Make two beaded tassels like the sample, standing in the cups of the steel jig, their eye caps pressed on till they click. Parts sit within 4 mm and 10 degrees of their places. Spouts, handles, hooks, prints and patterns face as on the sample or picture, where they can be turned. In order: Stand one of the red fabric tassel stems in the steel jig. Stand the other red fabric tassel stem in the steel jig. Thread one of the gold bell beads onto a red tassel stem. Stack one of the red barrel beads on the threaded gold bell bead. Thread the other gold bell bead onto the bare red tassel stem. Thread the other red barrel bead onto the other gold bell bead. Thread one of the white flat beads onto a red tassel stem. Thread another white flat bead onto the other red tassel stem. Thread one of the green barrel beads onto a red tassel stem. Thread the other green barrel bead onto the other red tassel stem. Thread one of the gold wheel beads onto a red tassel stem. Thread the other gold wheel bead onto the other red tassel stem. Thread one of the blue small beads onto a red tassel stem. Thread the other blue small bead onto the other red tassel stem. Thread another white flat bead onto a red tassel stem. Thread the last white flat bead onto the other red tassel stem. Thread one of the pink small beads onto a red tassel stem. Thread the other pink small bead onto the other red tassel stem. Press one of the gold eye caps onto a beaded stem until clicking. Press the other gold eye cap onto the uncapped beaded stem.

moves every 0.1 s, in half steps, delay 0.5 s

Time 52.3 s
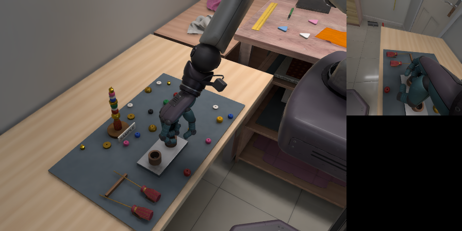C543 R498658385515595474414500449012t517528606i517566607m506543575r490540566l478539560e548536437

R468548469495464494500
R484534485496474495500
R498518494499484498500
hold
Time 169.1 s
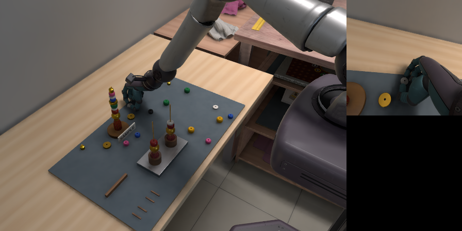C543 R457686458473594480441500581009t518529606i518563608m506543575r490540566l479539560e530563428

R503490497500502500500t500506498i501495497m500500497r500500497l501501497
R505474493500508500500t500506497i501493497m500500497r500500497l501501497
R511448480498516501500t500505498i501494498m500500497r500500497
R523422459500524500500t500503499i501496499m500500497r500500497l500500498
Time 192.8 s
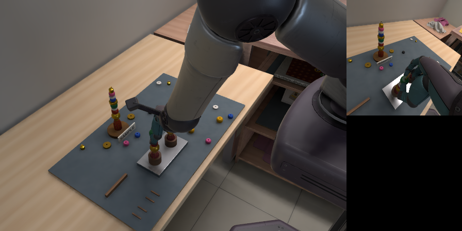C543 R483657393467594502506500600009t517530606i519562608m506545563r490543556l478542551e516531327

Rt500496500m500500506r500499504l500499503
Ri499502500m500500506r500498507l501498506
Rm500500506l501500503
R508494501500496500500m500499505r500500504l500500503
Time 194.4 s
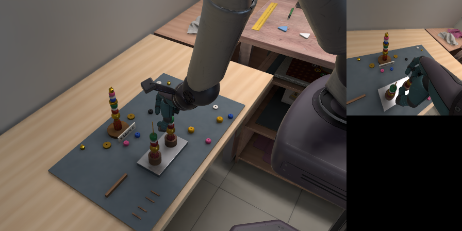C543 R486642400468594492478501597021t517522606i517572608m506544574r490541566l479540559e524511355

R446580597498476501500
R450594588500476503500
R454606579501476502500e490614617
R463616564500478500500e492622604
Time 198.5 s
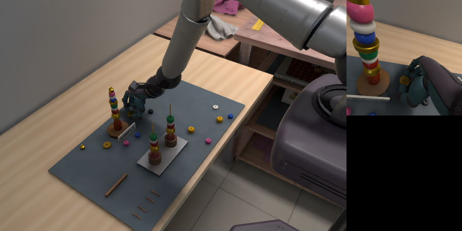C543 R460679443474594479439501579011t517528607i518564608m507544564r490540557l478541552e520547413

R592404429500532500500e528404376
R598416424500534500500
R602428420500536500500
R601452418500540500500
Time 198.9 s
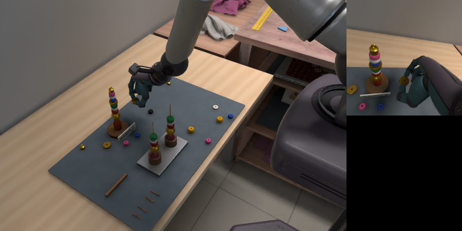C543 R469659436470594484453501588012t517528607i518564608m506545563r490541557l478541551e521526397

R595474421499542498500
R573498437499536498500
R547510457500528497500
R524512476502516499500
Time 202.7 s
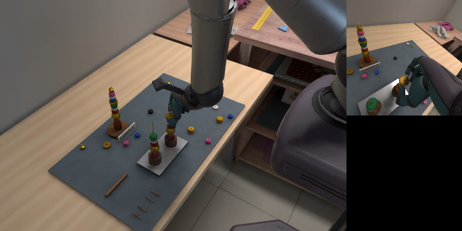C543 R495654411466594499497500600021t516521607i517572608m506543572r490541563l478540556e514522360

R462432499506454482500
R438430495506454482500l500499501
R414432495507454481500
R398438495508454482500
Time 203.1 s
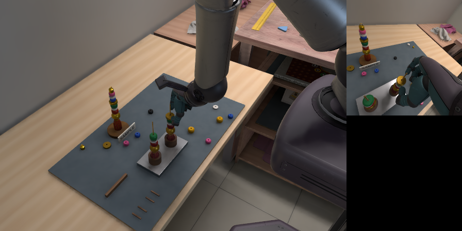C543 R497651411471596496487500599021t516522607i517572608m506543574r490541565l478540558e519517363

R385450496511454482500
R378464497513454484500
R377482498513454484500
R378502500512454487500
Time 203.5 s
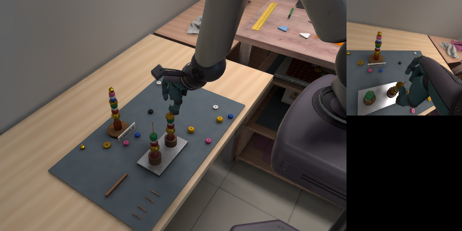C543 R491640410483598493462500592021t516522606i517572608m506543574r490541566l479539559e527508359

R385526501514454488500
R395552504514454488500
R413580504515456490500
R433606505516458491500
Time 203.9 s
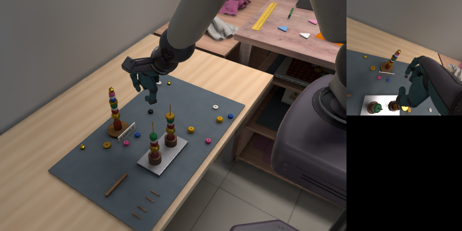C543 R472633410495600496439500579021t516522606i517572608m506543574r490541566l479539560e526509355

R456626504513462494500
R476638502510472496500
R492642499506482498500
R500642497
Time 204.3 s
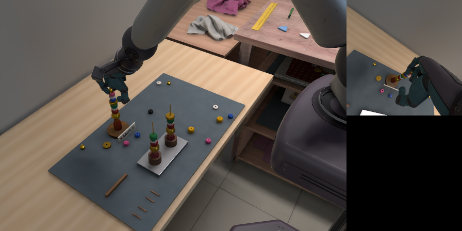C543 R453638410503600503420501560021t516522606i517572608m506543574r490541566l479539560e517519361

R504624499501496502500
R506598500
R504562502
R503532500
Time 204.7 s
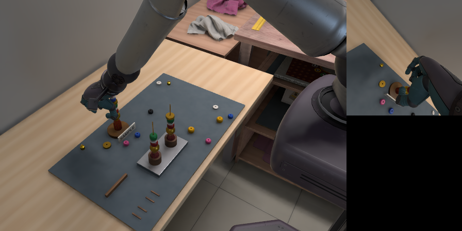C543 R445658411507599512410501543021t516522606i517572608m506543574r490541566l479539560e506536367

hold
hold
hold
hold
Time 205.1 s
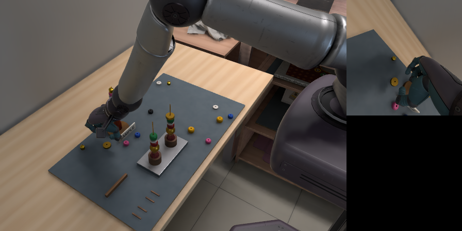C543 R445678411506599513408501540021t516522606i517572608m506543574r490541566l479539560e501550368

R500508500
R498520501i500499499
R498526501t501503499i501496498m500500499r500500499l500500499
R500526503t501505500i501495500m499500500l501500500
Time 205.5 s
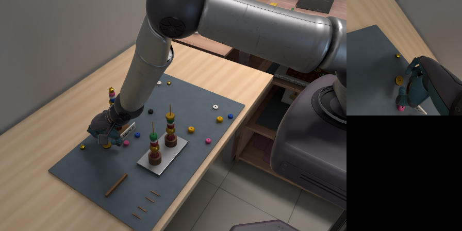C543 R445681411506599513408500540021t516522606i517572608m506543574r490541566l479539560e500552368

R501518502
R501510502i500496501
R503504500t500502500i500495500
Ri500495500m501500500
Ri500497500
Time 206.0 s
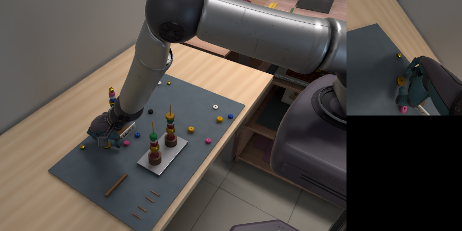C543 R444684411506599513408500540020t517522606i517571607m506543574r490541566l479539560e500555368

Ri500498498
Rt500504498i501496497m500500497r500500497l500500498
Rt500506498i501494497l500500497
Rm500500497
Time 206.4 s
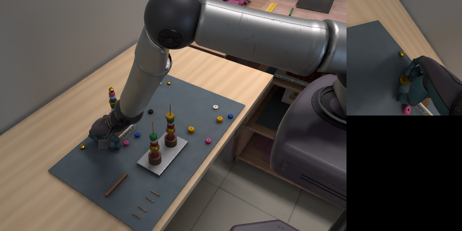C543 R444686411506599513408500540013t517527607i517565608m506543574r490541566l479539560e499557368

Rt501506498i501492498m500500497r500500497l501500497
R503496500m500500497
Rm500500497r500500497l501501498
R502490499500502500500t500506497m500500497r500500497l500500498
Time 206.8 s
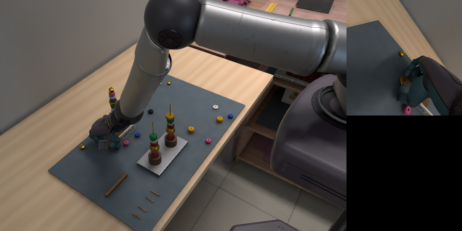C543 R444686411506599513408500540011t517528606i518564607m507543573r490541564l479539559e499557368

R503482497500508500500
R504460489500518500500m500500497r500501497l500500498
R508434475500530500500
R514408459500538500500
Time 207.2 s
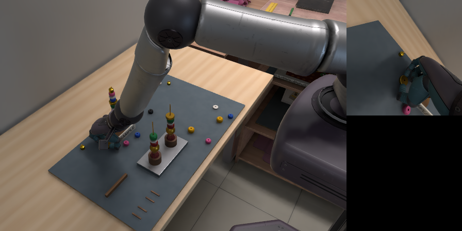C543 R444686411506599513408500540011t518528607i518564608m506543568r490540561l480539555e499557368

R525392447500544500500m500501498r499501499l500501499
R538384443500548500500
R552382444500548500500
R569384451500548500500m500501499r500501499l500501499
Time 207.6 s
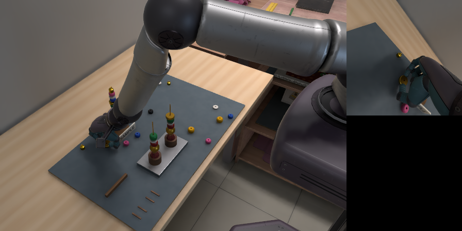C543 R445681410507599512412501548011t518528607i517564609m507543565r491541558l479539553e500554361

R584390459502548499500
R597398472502548499500e574460393
R608408484502548499500
R614420494500550500500
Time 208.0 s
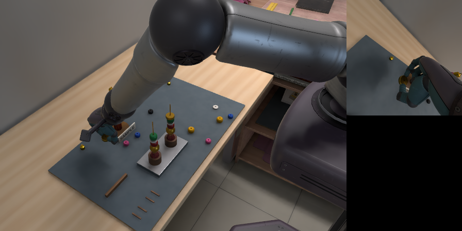C543 R450663401510599510427501568011t518528607i517564609m507544563r490542557l479540552e506545336

R618436502500550500500
R610458502500550500500
R599482502500548497500
R578500499500542497500
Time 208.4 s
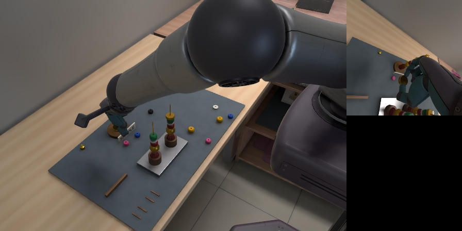C543 R464646395512599507448500585011t518528607i517564609m506545563r490543556l478541551e518537317

R553512497502532499500
R531514497502522499500
hold
hold
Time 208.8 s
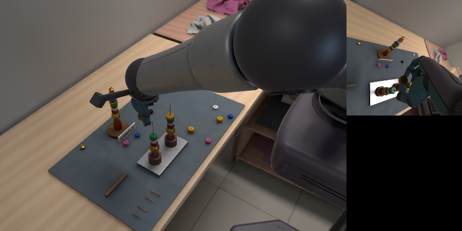C543 R482638395513599503474500596011t518528607i517564609m506545563r490543556l478541551e527535308

hold
hold
R493500498
R485500497
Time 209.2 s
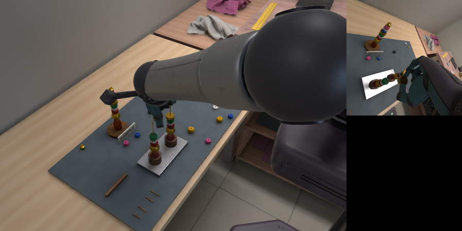C543 R489640394514599502489500599012t518528607i517564609m506545563r490543556l478541551e528539305

R479500497
R480500499
R487504500
R496508501
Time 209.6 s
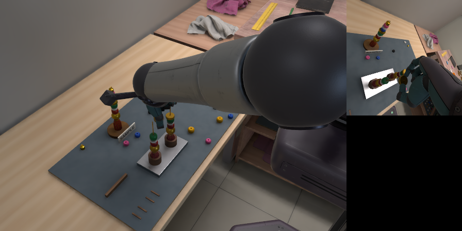C543 R489640394515599502489500599012t518528607i517564609m506545563r490543556l478541551e527539305

R500510500
R502512499
hold
hold
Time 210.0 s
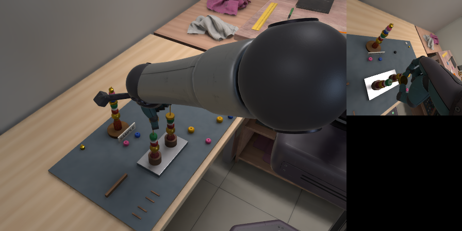C543 R485640394515599502489500599012t518528607i517564609m506545563r490543556l478541551e526541305

hold
hold
R503516500498500513500
R504534502497500521500
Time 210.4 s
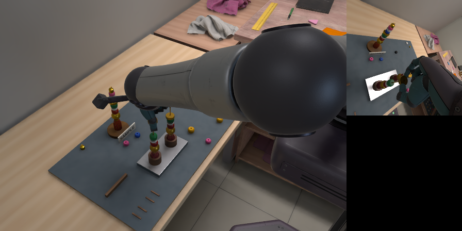C543 R485642394515599502489500599012t518528607i517564609m506545563r490543556l478541551e525542305

R504548502496500530500
R504552502496500532500
R504544502496500530500
R506534500497500524500t500504498i501494497l500501500
R506520500t500502499i500498499l500501500
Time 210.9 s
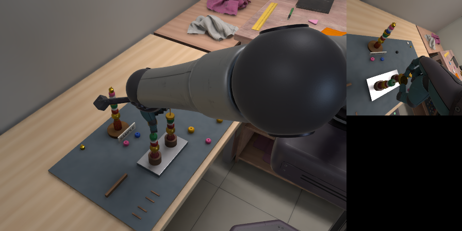C543 R485645393510600501489500599012t518528607i517564609m506545563r490543556l478541551e525542306

R503510500t500499500i500501500l500499500
R503504500500500503500t500496500i500503500l500499500
Rt499494500i499505500
R503500500t499492501i499508499m500499505r500500503l501499503
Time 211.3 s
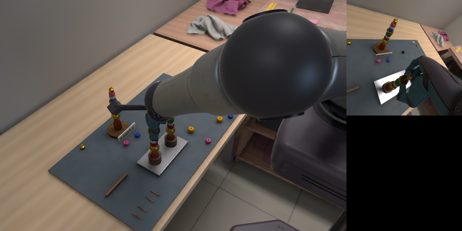C543 R484653394493600499489501599012t518528607i517564609m506545563r490543556l478541551e522540310

Rt499496500i499506499m500498507r500499504
Rt500499499i500503499m500499508r500498507l501499506
Rt500501499m500500506r500499504
R510494502500502500500m500500505r500501504
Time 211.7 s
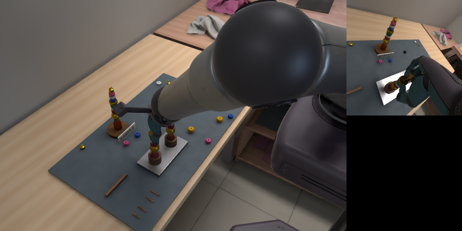C543 R484654394490600498489501599016t517525607i517567609m506545563r490543556l478541551e521540312

R522484504500504500500r500500502l500500502
R533462514500508497500r500500502l500500502
R533436527502512496500
R517422544500514494500t500501500i500499500r500499502
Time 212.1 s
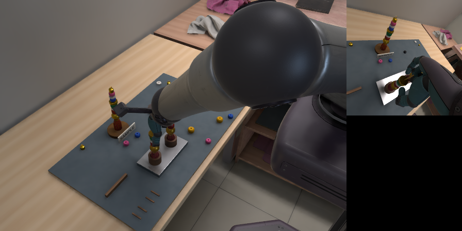C543 R484654394490600498489501599022t517521606i517572608m506544571r490541562l479539556e521540312

R487424556500516494500t500504499i500496499m500500499r500499500l501500500
R457452569499516493500t500501500i500499500m499500500r500499501l501500501
R433492579499518493500t500503499i500497499m500500499r500500499l500500499
R425536578501516492500t500499500i500499500m500500501r500500501l500500501
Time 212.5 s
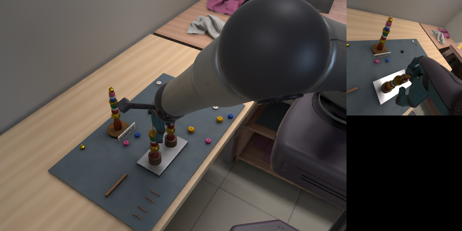C543 R487651395491600499492501600022t517521606i517572607m506543574r490541564l478539559e522538312

R428576573500514494500t500502499i500497499m500500499r500500499l500500499
R439604561500512494500t500499501i500500501m500500501r500500501l500500501e428622551
R452624549500512497500t500503500i500497500m500500499r500500499l500500499e438630551
R465634539500510497500t500500501i500499501m500500501r500500501l500500501e453632543
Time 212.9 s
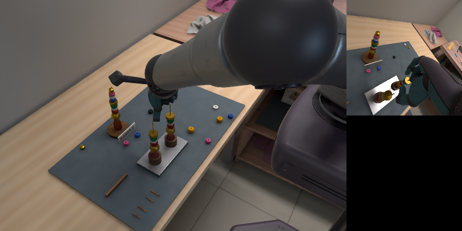C543 R483641406495600499502501600018t517524606i517570607m506543574r490540565l479539559e520537315

R477638528499508498500t501503499i501496499m500500499r500500499l500500499e466624540
R486624517499506498500t501500500i500501500m500500501r500500501l500500501
R495598510500506500500
R500564503500504500500t500499501
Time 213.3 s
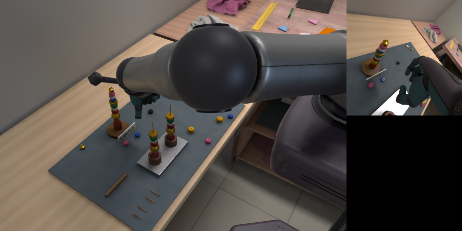C543 R472655417499600500510500600016t517525606i517568607m506543574r490540565l479539559e508555323

R501534502
hold
hold
hold
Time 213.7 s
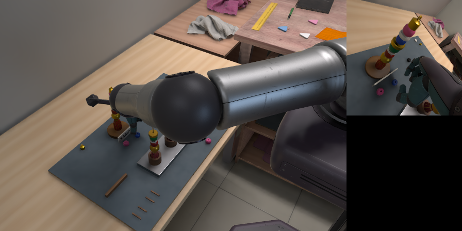C543 R468676420501600499514500599014t517526606i518567607m506543574r490540566l478539560e503574329

R503498500
R503500500
R503508503
R504520505
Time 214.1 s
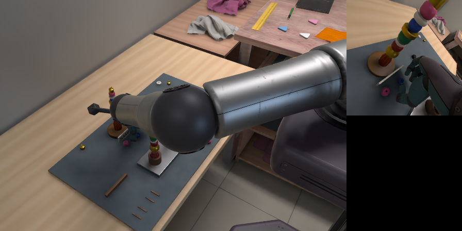C543 R468681420500600500515500599015t517526606i517568607m506543574r490540566l478539560e503578330

R504526505t500503499i500498499m500500499r500500499l501500499
R503526503t500505500i500496501m500501500r499500500l501500500
R501518502
Ri500496501m500500501
Rt500502500i501495500
Ri501495500
